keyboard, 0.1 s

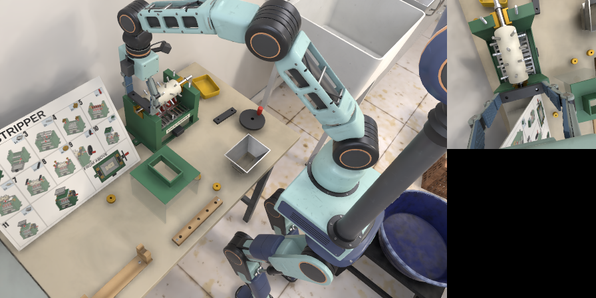R -142 807 764, 0 100 0, 76 0 -65, 99. Base. Camera 1749, 11 80 60, 99 -13 0

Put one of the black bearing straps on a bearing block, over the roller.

> f3 x10
